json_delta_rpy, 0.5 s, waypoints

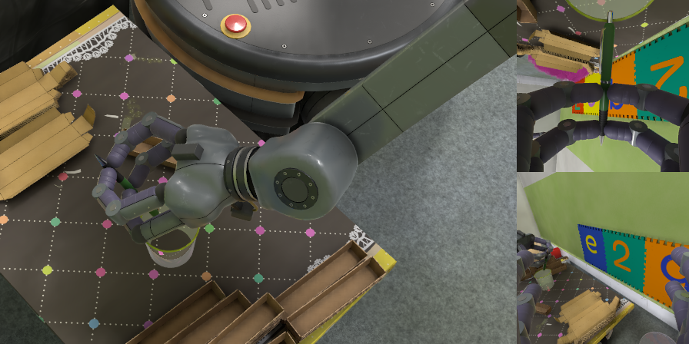R 567 -3 515, 31 94 -12, 94 -32 -9, 151, tips 22 -87 176, 22 87 176, -22 87 176, -22 -87 176. L 445 415 374, 68 -51 -53, 60 80 1, 3, tips 22 13 154, 22 -10 154, -22 -10 155, -22 11 155. Camera 498 853 1205, -23 -41 -88, -93 37 7

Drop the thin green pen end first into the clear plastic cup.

{"right": {"position": {"x": 0.0, "y": 0.2, "z": 0.3}}, "left": {"position": {"x": -7.7, "y": 7.1, "z": -42.3}, "rotation": {"roll": 0.0, "pitch": 0.0, "yaw": -0.5}, "grip": 0.00, "thumb": {"thumb_x": 0.0, "thumb_y": -6.3, "thumb_z": -4.0}, "index": {"index_x": 0.0, "index_y": 11.4, "index_z": -6.7}, "middle": {"middle_x": 0.0, "middle_y": 12.4, "middle_z": -7.1}, "ring": {"ring_x": 0.0, "ring_y": -12.7, "ring_z": -7.2}}}
